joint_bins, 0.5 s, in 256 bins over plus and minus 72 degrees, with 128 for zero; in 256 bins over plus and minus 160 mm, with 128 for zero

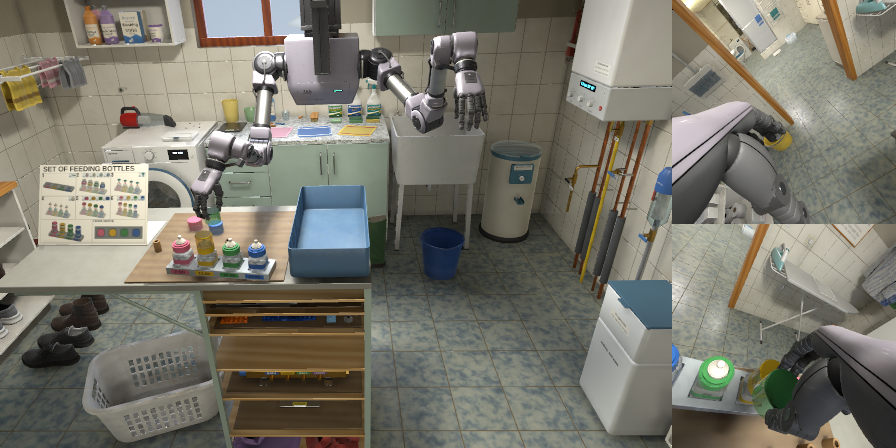R joints 29 5 87 -12 -84 27, 614 -354 198, 0 1 -100, 87 -50 0, 43, tips 14 18 124, 23 76 125, 5 77 125, -12 42 56, -28 40 52. L joints 57 26 95 27 -114 3, 593 425 471, 0 0 -100, -100 0 0, 96, tips 15 12 123, 26 -105 124, 5 -106 125, -16 -106 122, -40 -102 103. Torso joints 788. Base. Camera 1954 79 851, -88 -2 -47, -1 100 -3

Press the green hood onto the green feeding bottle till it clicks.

140 118 102 126 145 119 75 128 128 128 128 128 128 128 128 128 128 128 128 128 128 128 128 128 128 128 128 128 255 128 128 128 128 128 128 128 128 128 128 128 128 128 128 128 128 128 128 128
